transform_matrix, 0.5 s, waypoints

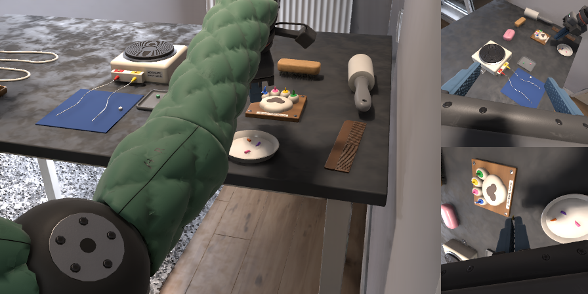R 933 132 71, 20 35 -92, -24 -89 -39, 4. L 605 438 270, 81 -16 -56, -25 -97 -8, 110. Camera 569 -604 444, 32 80 -51, 92 -39 -4
right matrix: 0.951 -0.235 0.201 0.933 -0.294 -0.890 0.349 0.132 0.097 -0.391 -0.915 0.071; gripper: 0.004
left matrix: 0.527 -0.246 0.813 0.605 -0.201 -0.966 -0.162 0.438 0.826 -0.078 -0.559 0.270; gripper: 0.110

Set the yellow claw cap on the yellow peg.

right matrix: 0.818 0.400 0.414 0.987 0.271 -0.902 0.338 0.169 0.508 -0.164 -0.845 0.071; gripper: 0.002
left matrix: 0.528 -0.246 0.813 0.605 -0.201 -0.966 -0.163 0.438 0.825 -0.077 -0.559 0.270
